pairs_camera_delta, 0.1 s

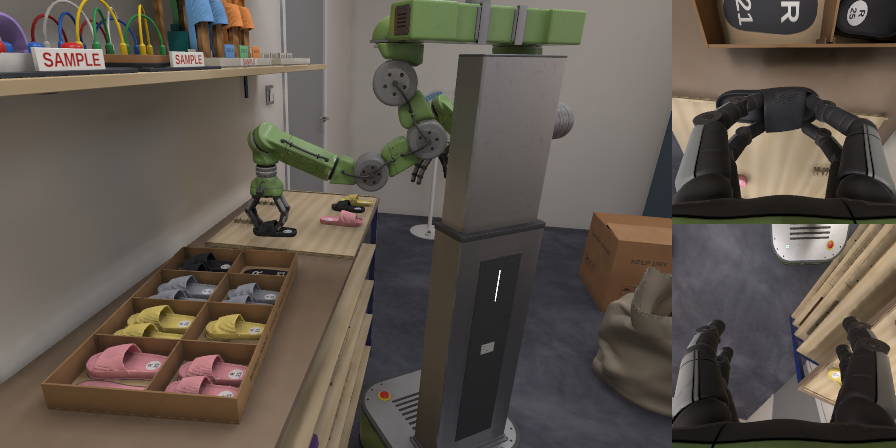R 360 -171 1615, -1 93 35, -92 13 -38, 126, tips 18 -74 147, 18 74 147, -18 74 147, -18 -74 147. L -201 -1 1298, -2 93 37, -99 -6 10, 44, tips 18 31 146, 18 -30 146, -18 -30 146, -18 30 146. Base. Camera 575, 1 -93 -36

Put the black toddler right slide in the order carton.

R: position x=+0 y=+0 z=+0 rotation rx=+0.1 ry=+0.0 rz=+0.0 | L: position x=-7 y=+25 z=-59 rotation rx=-0.8 ry=-0.3 rz=-0.1 grip=-3 thumb thumb_x=+0 thumb_y=-2 thumb_z=+0 index index_x=+0 index_y=+2 index_z=-1 middle middle_x=+0 middle_y=+3 middle_z=+0 ring ring_x=+0 ring_y=-2 ring_z=+0 | base forward=+0 left=+0 turn_left=+0.0
